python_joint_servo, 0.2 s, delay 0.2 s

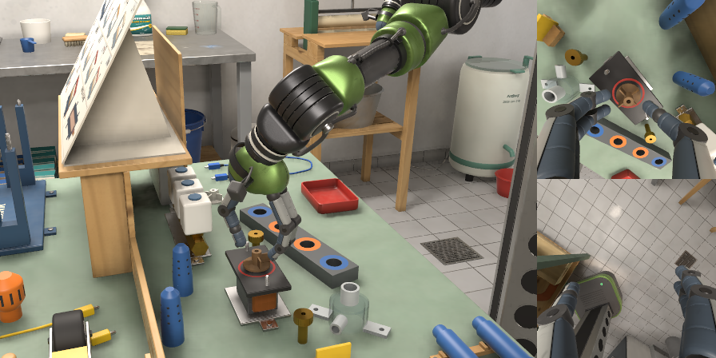R joints 55 -7 100 37 -111 53, 327 -442 172, 16 -6 -99, -24 -97 3, 126, tips 0 -75 146, 12 74 147, -12 74 147. L joints 63 16 63 41 -71 96, 362 627 110, 0 0 -100, 98 -18 0, 43, tips 0 31 146, 12 -30 147, -12 -29 147. Torso joints 845. Base. Camera 121 1376 548, 27 -88 -39, -96 -29 1
right.servo_j([0.960, -0.121, 1.754, 0.638, -1.939, 0.929])
right.gripper.move(0.126)
right.move_thumb(0.000, -0.075, 0.146)
right.move_index(0.012, 0.074, 0.147)
right.move_middle(-0.012, 0.074, 0.147)
left.servo_j([1.103, 0.282, 1.095, 0.708, -1.239, 1.668])
left.gripper.move(0.043)
left.move_thumb(0.000, 0.031, 0.146)
left.move_index(0.012, -0.030, 0.147)
left.move_middle(-0.012, -0.029, 0.147)
torso.move(0.845)
base.move(0.000, 0.000, 0.000)

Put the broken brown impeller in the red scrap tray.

left.servo_j([1.103, 0.307, 0.996, 0.727, -1.184, 1.614])
left.gripper.move(0.027)
left.move_thumb(0.000, 0.023, 0.146)
left.move_index(0.012, -0.022, 0.147)
left.move_middle(-0.012, -0.020, 0.147)
